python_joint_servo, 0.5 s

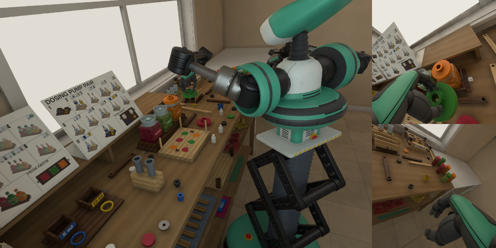R joints 38 77 -24 124 59 -81 49, 461 -326 208, 0 -1 -100, 98 -18 0, 32, tips 16 23 125, 23 70 126, 6 70 126, -10 40 66, -22 39 60. L joints 119 36 -115 93 77 -97 117, 545 225 225, 0 0 -100, -42 -91 0, 30, tips 14 -23 124, 23 -68 125, 7 -68 126, -10 -43 56, -22 -42 50. Torso joints 307. Base. Camera -565 710 670, 81 -32 -48, -42 -90 -10
right.servo_j([0.661, 1.344, -0.416, 2.168, 1.029, -1.414, 0.850])
right.gripper.move(0.032)
right.move_thumb(0.016, 0.023, 0.125)
right.move_index(0.023, 0.070, 0.126)
right.move_middle(0.006, 0.070, 0.126)
right.move_ring(-0.010, 0.040, 0.066)
right.move_little(-0.022, 0.039, 0.060)
left.servo_j([2.079, 0.633, -2.005, 1.630, 1.346, -1.696, 2.037])
left.gripper.move(0.030)
left.move_thumb(0.014, -0.023, 0.124)
left.move_index(0.023, -0.068, 0.125)
left.move_middle(0.007, -0.068, 0.126)
left.move_ring(-0.010, -0.043, 0.056)
left.move_little(-0.022, -0.042, 0.050)
torso.move(0.307)
base.move(0.000, 0.000, 0.000)

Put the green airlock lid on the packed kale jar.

right.servo_j([0.664, 1.343, -0.415, 2.169, 1.030, -1.418, 0.850])
right.move_little(-0.021, 0.039, 0.059)
left.servo_j([2.045, 0.629, -2.032, 1.346, 1.469, -1.907, 2.296])
left.gripper.move(0.015)
left.move_thumb(0.015, -0.045, 0.118)
left.move_index(0.022, -0.057, 0.122)
left.move_middle(0.007, -0.057, 0.121)
left.move_ring(-0.011, -0.042, 0.056)
left.move_little(-0.021, -0.042, 0.050)
torso.move(0.306)
